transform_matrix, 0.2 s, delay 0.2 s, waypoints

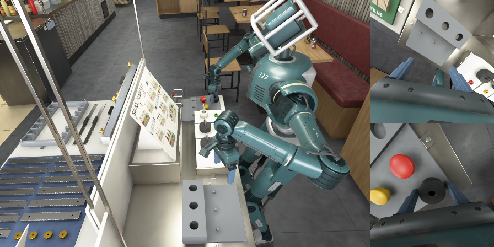R 277 -419 27, 0 0 -100, -42 -91 0, 73. L 323 411 250, 0 1 -100, 35 -94 -1, 90. Base. Camera 418 992 913, 4 -79 -61, -100 0 -6
right matrix: 0.906 -0.424 -0.001 0.277 -0.424 -0.906 0.001 -0.419 -0.001 -0.001 -1.000 0.027; gripper: 0.073
left matrix: 0.938 0.347 -0.001 0.323 0.347 -0.938 0.005 0.411 0.001 -0.005 -1.000 0.250; gripper: 0.090
base: 0.000 0.000 0.000

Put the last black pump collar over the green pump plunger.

right matrix: 0.906 -0.423 0.000 0.277 -0.423 -0.906 0.001 -0.419 0.000 -0.001 -1.000 0.028; gripper: 0.028
left matrix: 0.937 0.348 -0.001 0.323 0.348 -0.937 0.006 0.410 0.002 -0.006 -1.000 0.251
